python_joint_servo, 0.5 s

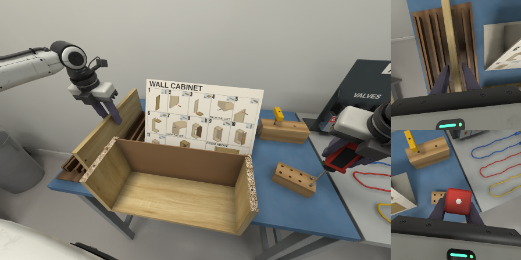R joints 98 51 -87 116 -107 93 -96, 504 -245 182, 40 -15 -90, -35 -94 0, 42. L joints 101 75 -100 89 89 -82 24, 491 490 120, 17 3 -98, 18 -98 0, 36. Torso joints 396. Base. Camera 149 27 503, 70 24 -68, 33 -94 0
right.servo_j([1.714, 0.889, -1.526, 2.021, -1.861, 1.631, -1.679])
right.gripper.move(0.042)
left.servo_j([1.765, 1.301, -1.741, 1.546, 1.549, -1.427, 0.425])
left.gripper.move(0.036)
torso.move(0.396)
base.move(0.000, 0.000, 0.000)

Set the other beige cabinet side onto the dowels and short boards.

right.servo_j([1.701, 0.887, -1.535, 2.017, -1.872, 1.620, -1.677])
right.gripper.move(0.032)
left.servo_j([1.670, 1.255, -1.826, 1.485, 1.543, -1.248, 0.418])
